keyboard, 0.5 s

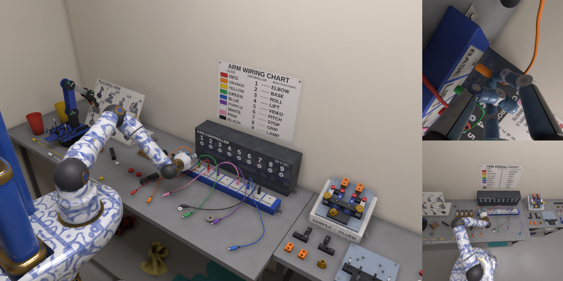R -96 958 1379, 30 32 90, 6 -95 32, 13, tips 0 28 102, 7 2 144, -7 1 143. Base. Camera 1841, 0 53 85, 100 -1 0

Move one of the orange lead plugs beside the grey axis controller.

> a1 f4 s1 x2 thumb 0 0 -1 index -2 -4 -3 middle 0 -1 -1
